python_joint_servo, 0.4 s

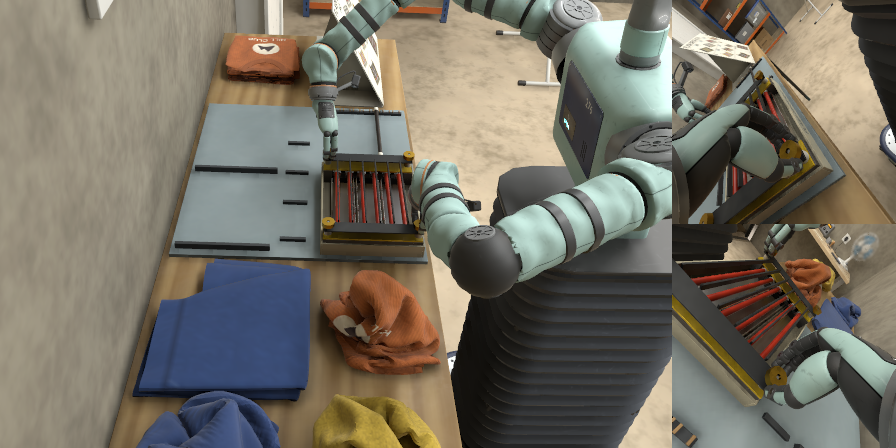R joints 98 56 -127 74 -24 58 58, 526 -240 82, 1 -1 -100, -7 100 -1, 18, tips 12 22 104, 20 53 105, 5 52 105. L joints 78 47 -88 121 79 -45 20, 345 1 82, -1 1 -100, -6 100 1, 18, tips 12 -25 104, 20 -56 105, 5 -56 105. Torso joints 259. Base. Camera 562 979 927, -4 -75 -66, -100 1 5
right.servo_j([1.714, 0.980, -2.209, 1.285, -0.419, 1.004, 1.005])
right.gripper.move(0.018)
right.move_thumb(0.012, 0.022, 0.104)
right.move_index(0.020, 0.053, 0.105)
right.move_middle(0.005, 0.052, 0.105)
left.servo_j([1.370, 0.822, -1.537, 2.103, 1.386, -0.777, 0.355])
left.gripper.move(0.018)
left.move_thumb(0.012, -0.025, 0.104)
left.move_index(0.020, -0.056, 0.105)
left.move_middle(0.005, -0.056, 0.105)
torso.move(0.259)
base.move(0.000, 0.000, 0.000)

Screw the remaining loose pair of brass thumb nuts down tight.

right.servo_j([1.867, 1.081, -2.386, 1.695, -0.025, 0.121, 1.778])
right.gripper.move(0.003)
right.move_thumb(0.015, 0.039, 0.099)
right.move_index(0.019, 0.043, 0.102)
right.move_middle(0.005, 0.046, 0.102)
left.servo_j([1.388, 0.669, -1.467, 1.767, 2.295, -1.171, -0.864])
left.gripper.move(0.003)
left.move_thumb(0.014, -0.040, 0.099)
left.move_index(0.019, -0.047, 0.103)
left.move_middle(0.005, -0.050, 0.102)
torso.move(0.260)
base.move(0.000, 0.000, 0.001)
